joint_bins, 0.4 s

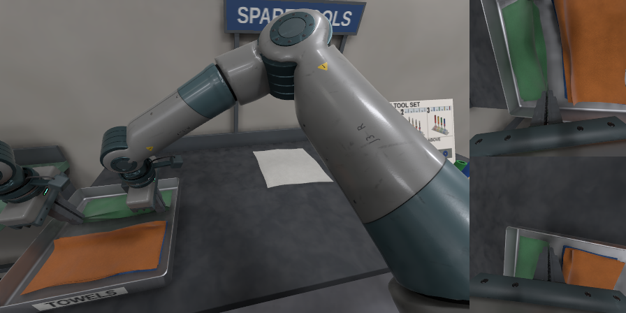R joints 123 -5 -115 100 -79 62 11, 551 131 39, 32 0 -95, -95 2 -32, 3. L joints 126 64 -123 125 -94 72 148, 554 358 37, 32 -1 -95, -95 1 -32, 4. Torso joints 551. Base. Head -11 32. Camera 143 -15 448, 83 -17 -53, -20 -98 0

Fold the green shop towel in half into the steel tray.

129 125 126 133 123 126 137 3 126 132 127 135 120 127 133 10 128 128 128 128 128 128
